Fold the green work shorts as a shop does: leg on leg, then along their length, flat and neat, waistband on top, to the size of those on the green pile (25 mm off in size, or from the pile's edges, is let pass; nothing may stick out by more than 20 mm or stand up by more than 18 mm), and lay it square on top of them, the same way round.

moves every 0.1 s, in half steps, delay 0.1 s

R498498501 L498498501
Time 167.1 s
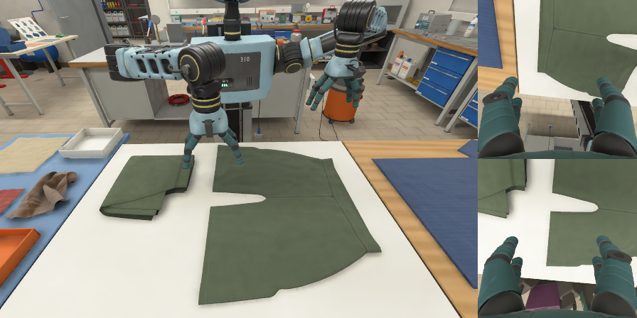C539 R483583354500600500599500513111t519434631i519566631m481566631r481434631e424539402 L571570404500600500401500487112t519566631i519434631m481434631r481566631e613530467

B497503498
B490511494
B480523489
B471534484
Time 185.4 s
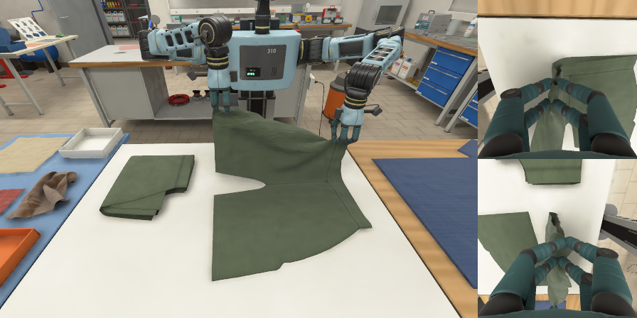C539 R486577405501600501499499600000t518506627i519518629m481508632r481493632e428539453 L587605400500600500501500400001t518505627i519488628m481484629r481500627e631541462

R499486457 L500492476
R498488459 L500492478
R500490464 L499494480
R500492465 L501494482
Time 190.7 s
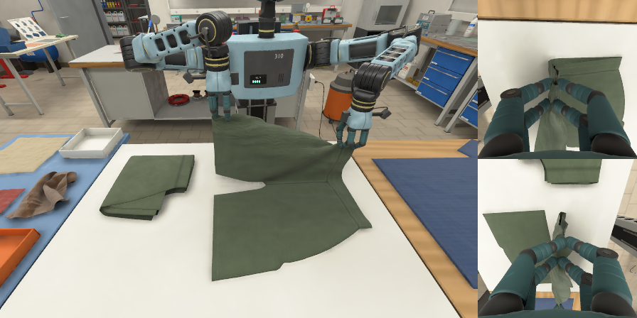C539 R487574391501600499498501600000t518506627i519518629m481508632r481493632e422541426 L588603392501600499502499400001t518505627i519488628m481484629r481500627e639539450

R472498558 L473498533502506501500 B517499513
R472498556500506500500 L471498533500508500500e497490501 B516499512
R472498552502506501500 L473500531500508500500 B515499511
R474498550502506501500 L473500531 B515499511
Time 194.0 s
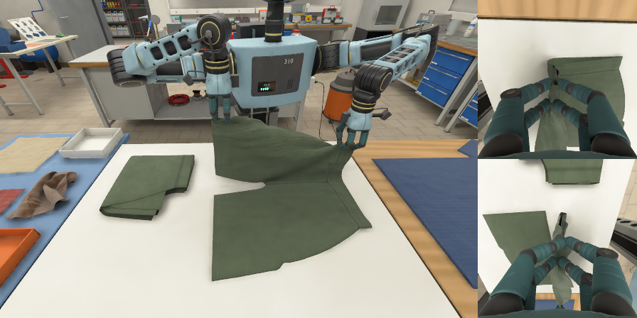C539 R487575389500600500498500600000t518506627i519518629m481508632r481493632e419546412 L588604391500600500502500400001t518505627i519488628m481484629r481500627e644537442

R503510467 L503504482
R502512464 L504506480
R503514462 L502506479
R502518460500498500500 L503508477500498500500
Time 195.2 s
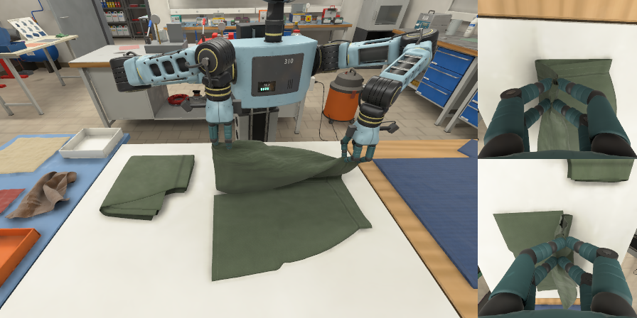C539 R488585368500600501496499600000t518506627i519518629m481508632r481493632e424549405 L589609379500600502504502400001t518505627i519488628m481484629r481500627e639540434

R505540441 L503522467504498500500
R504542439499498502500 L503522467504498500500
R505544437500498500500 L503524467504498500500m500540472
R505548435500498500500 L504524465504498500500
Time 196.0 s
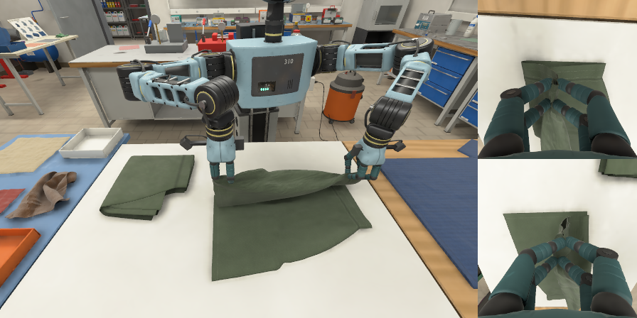C539 R489600348500600502494498600000t518506627i519518629m481508632r481493632e432551397 L589617368500600508506508401001t518505627i519488628m481484629r481500627e631546425

R506560440 L503532467504500500500
R506560444500500500500 L502530468504500500500
R505560446500500500500 L504532469504500500500
R505560450 L503530471504500502500
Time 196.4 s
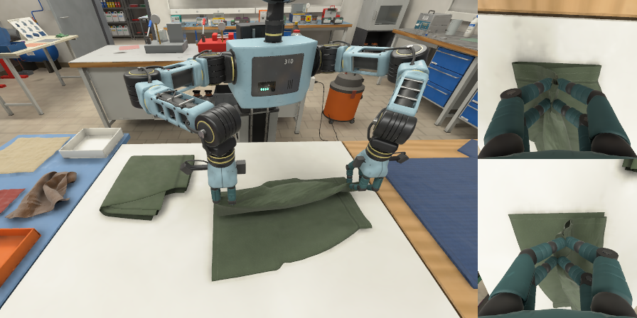C539 R490609338500600503494497600000t518506627i519518629m481508632r481493632e438555392 L590622363500599511506511401001t518505627i519488628m481484629r481500627e626550421

R504558454500500500500 L502530475504500502500
R504556458e540514477 L503528477
R502552464e538514481 L502528479
R502548468 L501526481501500498500
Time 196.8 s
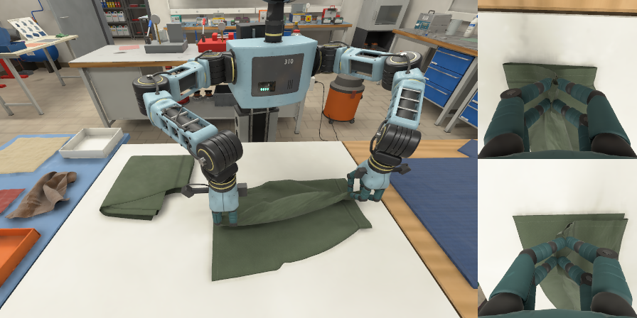C539 R491619331500600504494496600000t518506627i519518629m481508632r481493632e444557389 L590626358500599514506514401001t518505627i519488628m481484629r481499627e621553418

R503544471 L502524484
R504542476 L502520486
R503538477 L503520488
R503536482 L502518490
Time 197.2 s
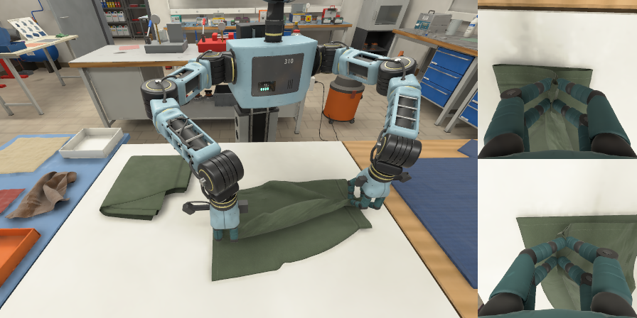C539 R491626326500600504494496600000t518506627i519518629m481508632r481493632e449560387 L590630355500599515506515401001t518505627i519488628m481484629r481499627e618556416

R503532482 L502516490
R502530484 L501514492
R502526486 L501512492
R503524488 L502512494497500501500
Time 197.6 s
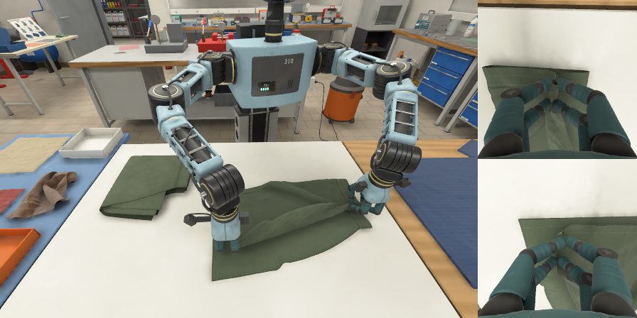C539 R491631323500600504494496600000t518506627i519518629m481508632r481493632e453563386 L590633353500599515506515401001t518505627i519488628m481484629r481499627e615558415

R501520492 L502510496
hold
R501506498
hold
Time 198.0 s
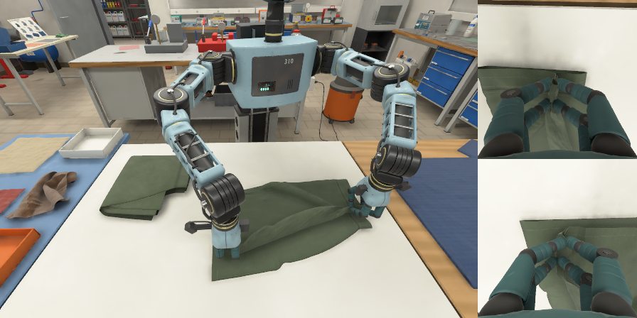C539 R491635321500600504494496600000t518506627i519518629m481508632r481493632e455564385 L590635352500599514506514401001t518505627i519488628m481484629r481499627e615559415

hold
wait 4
R500496504 L503498503
hold
hold
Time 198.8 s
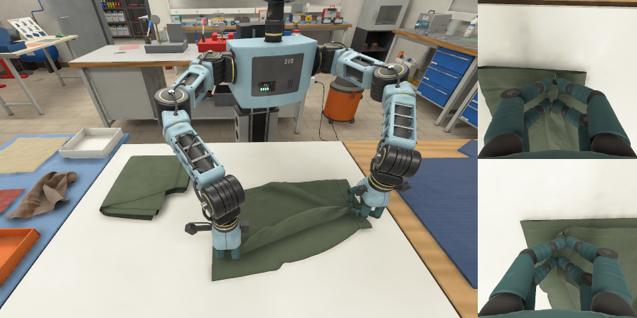C539 R492635321500600503494497600000t518506627i519518629m481508632r481493632e455564385 L590635352500599514506514401001t518505627i519488628m481484629r481499627e615559415

hold
L501500503
R500498500
R498500499 L502500501502500501500
R497500497502500501500 L500500500
R493502495 L501502498
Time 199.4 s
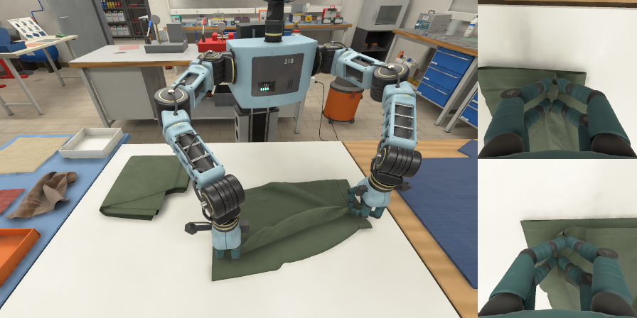C539 R491635321500600503494497600000t518506627i519518629m481508632r481493632e455564385 L591635352500599514506514401001t518505627i519488628m481484629r481499627e614560415

R492502492504500500500 L499502497503500499500
R492502492 L500502496
R491502490504498500500 L499502497
R491502490 L499502497502500501500
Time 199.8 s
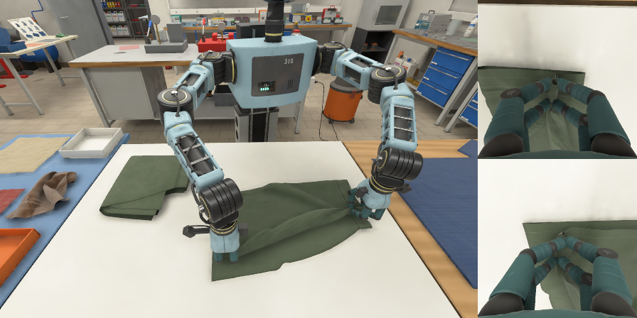C539 R490635319500600505494495600000t518506627i519518629m481508632r481493632e458565384 L590635351500599515506515401001t518505627i519487628m481484629r481499627e611561414

R492502492504498502500 L499502497502500501500
R492502492 L501502498
R493502495504500502500 L501502498503502499500
R493500495
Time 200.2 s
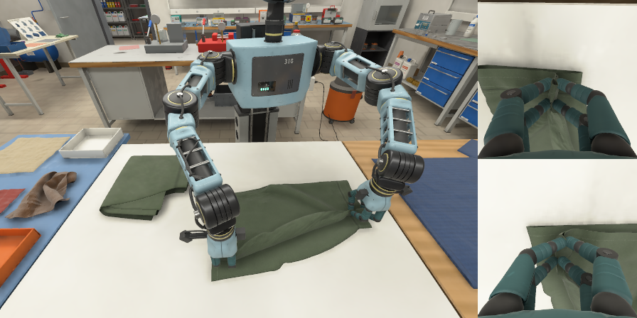C539 R489636317500600508493492599000t518506627i519518629m481508632r481493632e462566384 L590636350499599516506516402001t518505627i519487628m481484629r481499627e609562413

L500500500
L499500502500500500500
L501500503
hold
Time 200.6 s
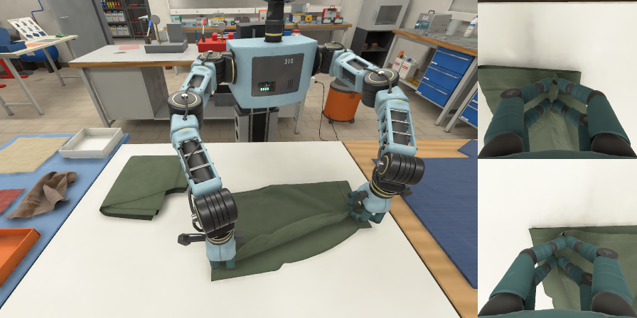C539 R488636317500600509493491599000t518506627i519518629m481508632r481493632e464566383 L590636350500598517506517402001t518505627i519487628m481484629r481499627e607563413

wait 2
Rt501521483i500464477m500454459r500545459 Li500536474r500467470
Rt501507494i500475488m500468477r500531477 Lt500490494i500524487m500528485r500480486
Rt500477505i500503501m500503497r500496497 Lt500518504i500494502m500497501r500515504
Rt500457506i500526503m500534500r500465500 Lt500538504i500470503m500473502r500543504
Rt500452503i500532502m500540499r500459499 Lt500541503i500463503m500468502r500548503
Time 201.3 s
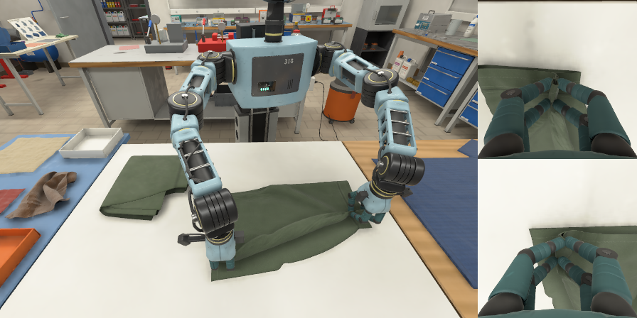C539 R488636316500600509493491599006t518494629i519517629m481509631r481492630e464566383 L590636350500598517506517402010t518513629i519487628m481483629r481505628e607563413

Ri500526501 Lt500526500i500471501
R500498504t500486498i500512499m500516498r500484498 Lt500509499i500487499m500488499r500516499
Ri500503500 Li500496500r500504500
Rm500501500r500499500
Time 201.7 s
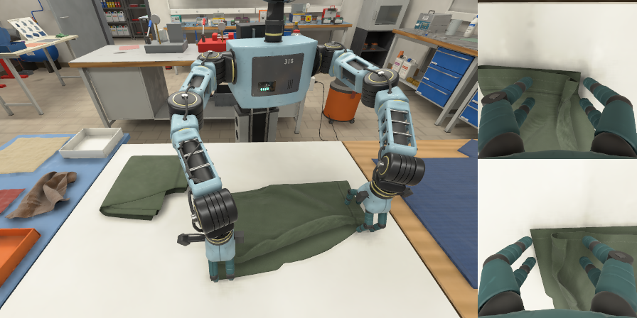C539 R488636316500600509493491599075t518454631i519546631m481546631r481454631e464566383 L590636349500598517506517402075t518546631i519454631m481454631r481546631e607563413

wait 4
L500498504
L500496504498500499500
R500496504
R500496504498500499500 L500496504496500500500
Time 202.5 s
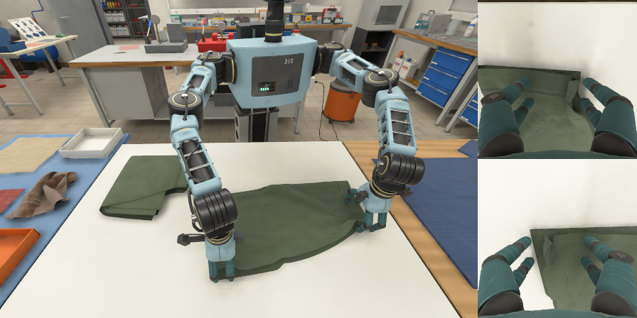C539 R488636316500600509493491599075t518454631i519546631m481546631r481454631e464566383 L590636349500599517506517402076t518546631i519454631m481454631r481546631e608562413

R500494504 L500496504
L500496504496500500500
R500494504498500499500 L500496504
L502496505496500500500
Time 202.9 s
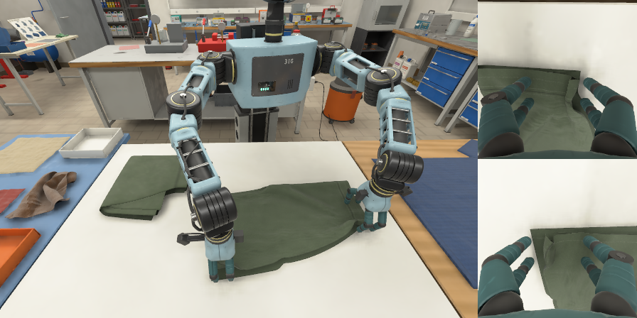C539 R488636316500600508493492599075t518454631i519546631m481546631r481454631e462566384 L590636350500599515506515401076t518546631i519454631m481454631r481546631e610562413

R503496503497500501500 L500496504
R501496503 L500496504
R500494504497500501500 L500496504497500501500
hold
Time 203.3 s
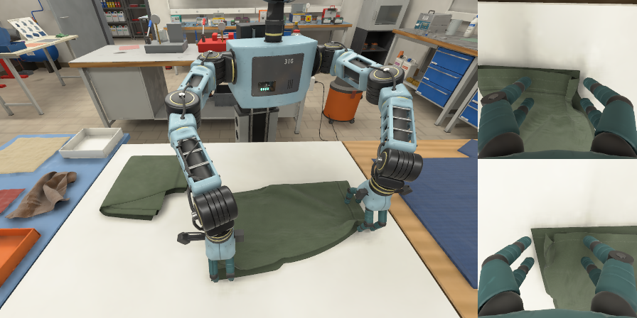C539 R488635316500600507493493600075t518454631i519546631m481546631r481454631e462566384 L590635350500599513506513401076t518546631i519454631m481454631r481546631e611561414

R500496504498500499500 L501496503496500500500
R500496504498500499500 L501494503
R500496504 L500494504496500500500
hold
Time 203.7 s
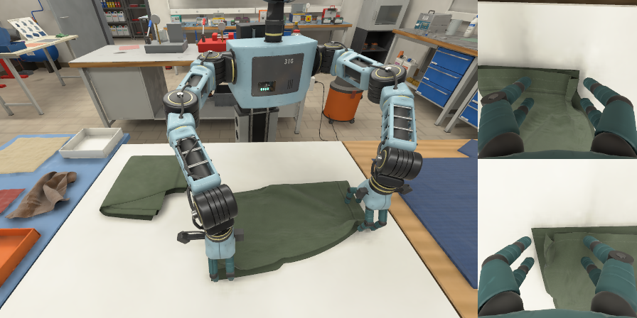C539 R488635316500600506493494600075t518454631i519546631m481546631r481454631e460566384 L590635350500599512506511401076t518546631i519454631m481454631r481546631e613560414

R500496504
L501498503498500499500
hold
hold
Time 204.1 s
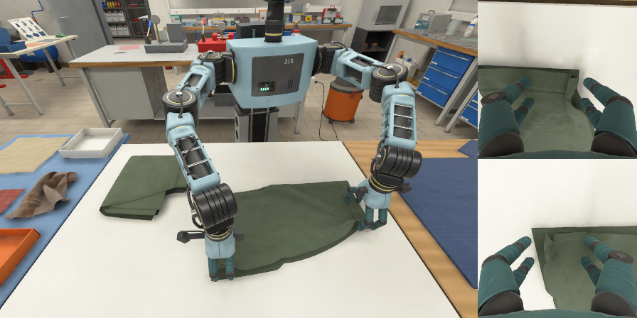C539 R488635316500600506493494600075t518454631i519546631m481546631r481454631e460565384 L590635350500599510506510401076t518546631i519454631m481454631r481546631e613560415

hold
R502498501496500500500 L502500501496500500500
R502500496493500501500 L502502496494500500500
R503502493489500500500 L501502492489500500500
R503502488487500499500 L500504489487500501500
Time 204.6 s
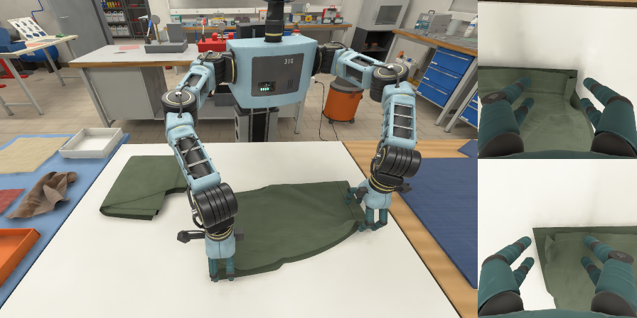C539 R488635316500600503493497600075t518454631i519546631m481546631r481454631e460565384 L590635349500600508506508400076t518546631i519454631m481454631r481546631e614559415

R504504486486500498500 L501504487485500500500
R502502484485500500500 L502504486483500499500
R503502482483500499500 L502504484483500499500
R504500480482500501500 L501502481480500500500
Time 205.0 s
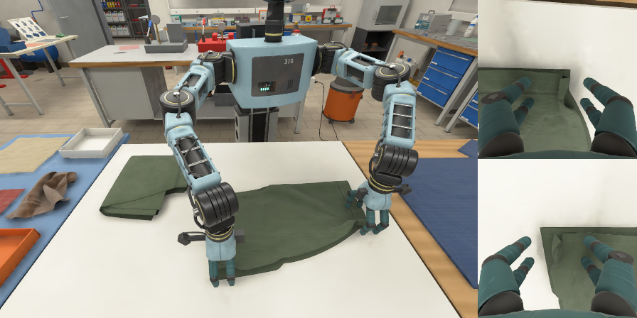C539 R489636312500600495493505600075t518454631i519546631m481546631r481454631e458566384 L590636346500600499506499400076t518546631i519454631m481454631r481546631e616559416

R505500478483500499500 L500500478480500500500
R504498476482500501500 L501498477478500500500
R504496476481500499500 L501496477480500500500
R504496476483500499500 L501494477480500500500
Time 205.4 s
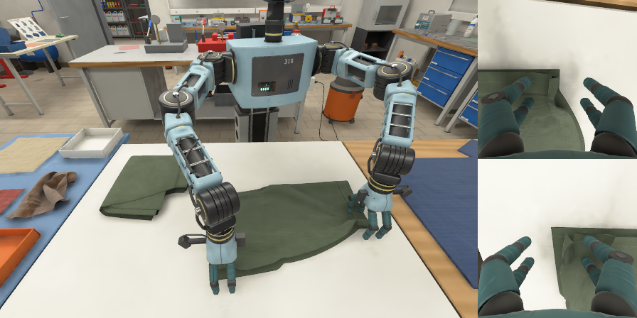C539 R489636308500599486493514599075t518454631i519546631m481546631r481454631e458566385 L590636342500599489506489401076t518546631i519454631m481454631r481546631e618558416

R503496477483500499500 L500494478482500501500
R505496478485500500500 L500496478483500499500
R504496480487500501500 L501498481485500500500
R502498484 L502498484487500499500
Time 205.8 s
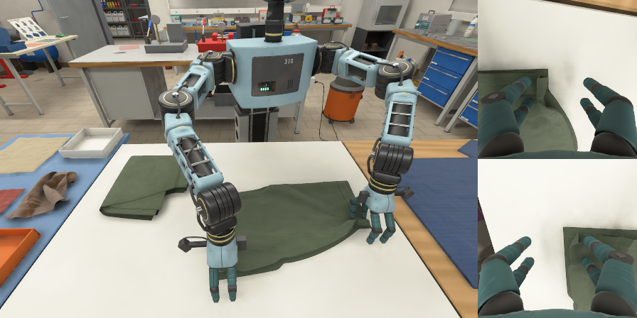C539 R490636304500598478493522597075t518454631i519546631m481546631r481454631e458566385 L590636338500598480506480402076t518546631i519454631m481454631r481546631e618558417

R501500487494500500500 L501500487491500501500
R502500490494500500500 L499500491494500500500
R501502492 L500502494494500500500i500501500
R500502494 L500502496
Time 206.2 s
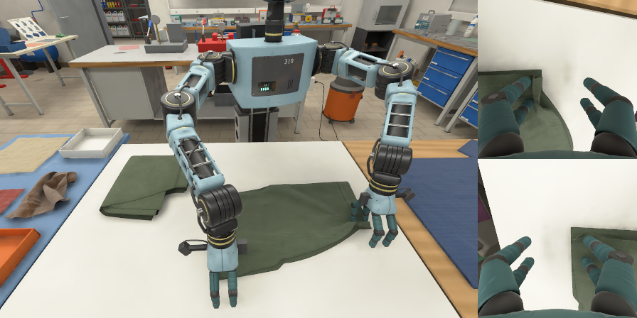C539 R490636302500597475493525597075t518454631i519546631m481546631r481454631e459566384 L590636335500597476506476403076t518546631i519453631m481454631r481546631e618558417

R502502496m500499500 L502504496496500500500
R502502496 L502504496
hold
Lm500501501
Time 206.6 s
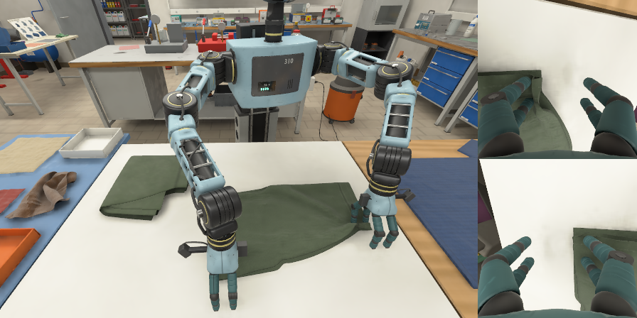C539 R490636301500597475493525597075t518454631i519546631m481546631r481454631e461567384 L590636335501597475506475403076t518546631i519453631m481453631r481546631e618559416

Li500502500
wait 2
R499498502 L499498502
R499496502 L500494504i500502500m500502500e500490500
R501492503500500500500e505492498 L500490504
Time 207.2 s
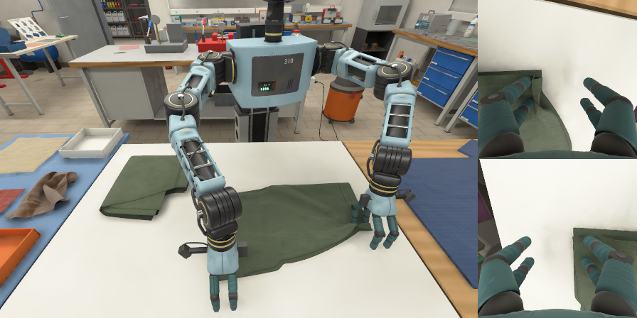C539 R490636301500597475493525597076t518454631i519546631m481546631r481454631e461567384 L590636335500597475506475403075t518546631i519454631m481454631r481546631e618559416

R501490503 L501486507
R500488504503502499500m500498500 L500484506m500501500
R500486504m500499500 L500482506m500499500
R500486506504502500500 L500480504i500499500m500499500
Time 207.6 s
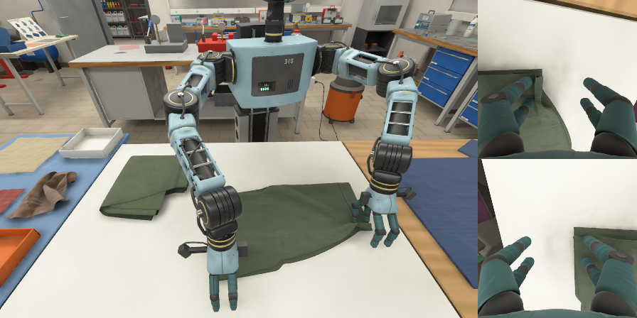C539 R490635301500597476494524597075t518454631i519546631m481545631r481454631e461565384 L590634335500597474506474404074t518546631i519455631m481455631r481546631e619556417

R501486507504502500500 L502480501
R501484509504502500500 L501482498
R501482509504502500500 L500482494
R500482511504502500500m500501500 L499484491
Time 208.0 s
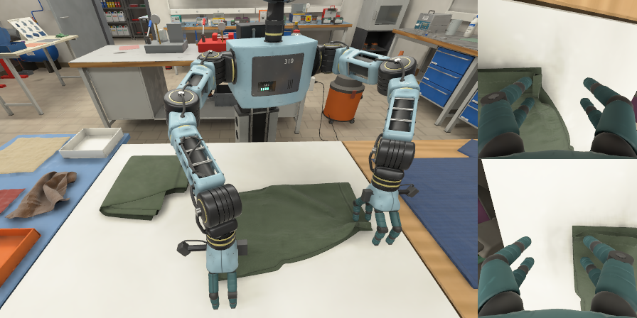C539 R490633301500598478495522597075t518454631i519546631m481545631r481454631e461565384 L590631335500597474506474404075t518546631i519455631m481454631r481546631e619555417

R499482513504502500500 L500488489
R501482513504502500500 L500494489
R501482513504502500500 L501500492
R500482515504504500500 L500506494
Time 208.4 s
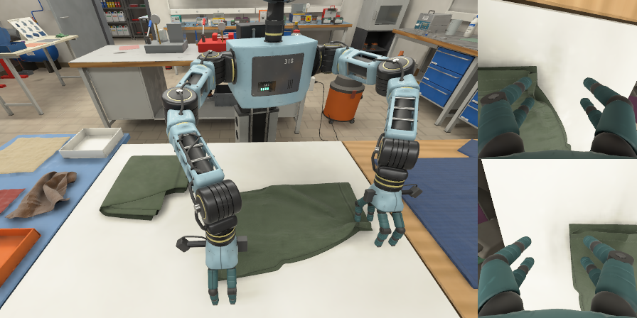C539 R490630303500598480496520598075t518454631i519546631m481546631r481454631e460563384 L590630332500597474506474404075t518546631i519455631m481454631r481546631e617555416

R499482517504504500500 L502510496
R501482518504502500500 L502512496
R499484517504502500500 L501514498
R499484517504502500500 L501516498
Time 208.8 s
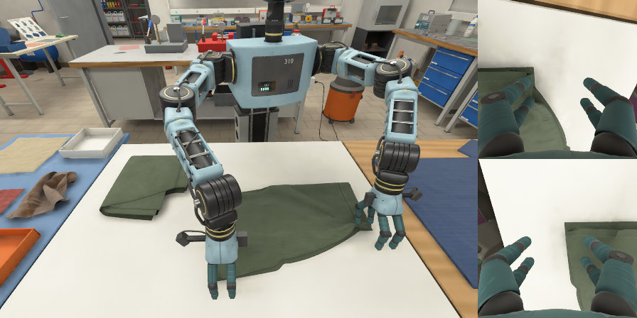C539 R490628305500598483497517598075t518454631i519546631m481546631r481454631e459562384 L590632331500597474506474404075t518546631i519455631m481454631r481546631e615557415

R499486517504502500500 L500518500
R502486516 L502518501
R502488516504502500500 L501516503
R501490513 L501514503
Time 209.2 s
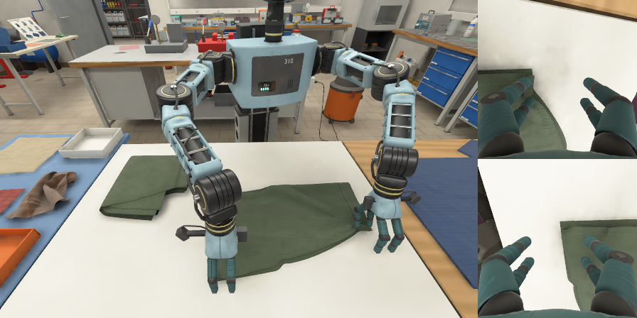C539 R490626307500599485498515599075t518454631i519546631m481546631r481454631e457561384 L590634331500597474506475403075t518546631i519455631m481454631r481546631e614559415

R500492511 L501514503
R501494509
hold
hold
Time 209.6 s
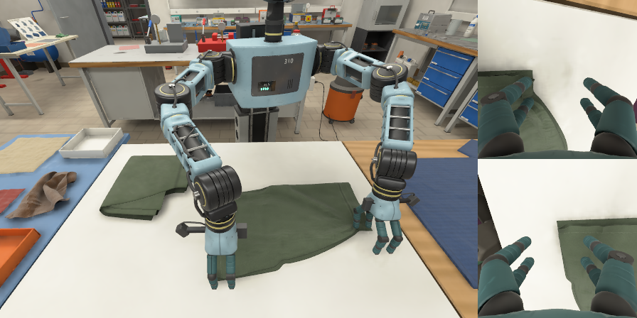C539 R490625308500599486499514599075t518454631i519546631m481546631r481454631e456561384 L590636331500597475506475403075t518546631i519455631m481454631r481546631e614560415

Li500499500m500501500
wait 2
L500498504
L500490506501502498500
L500478511504504500500
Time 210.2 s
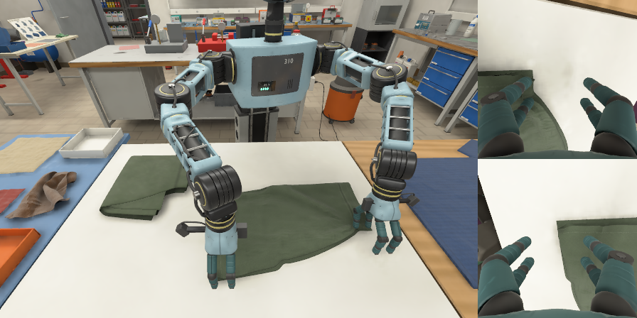C539 R490625308500599486499514599075t518454631i519546631m481546631r481454631e456561384 L590635331500597475506475403075t518546631i519455631m481454631r481546631e614559415

L498466516507504499500m500501500
L497458523509506499500
L496454524512506498500
L496460526513508499500m500499500
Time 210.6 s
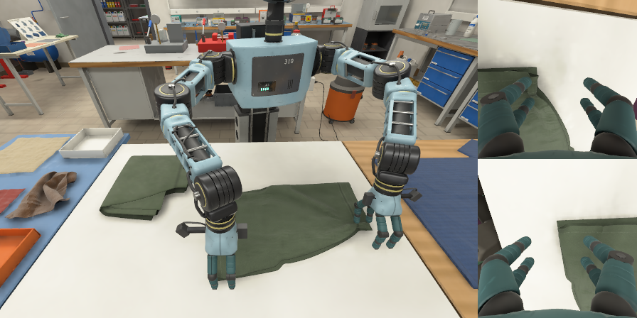C539 R490625308500599486499514599075t518454631i519546631m481546631r481454631e456561384 L590630334500598479503479402075t518546631i519454631m481455631r481546631e615556415

L496468526513508499500
L496478524513506499500
L497486523512506498500
L497490518509504499500
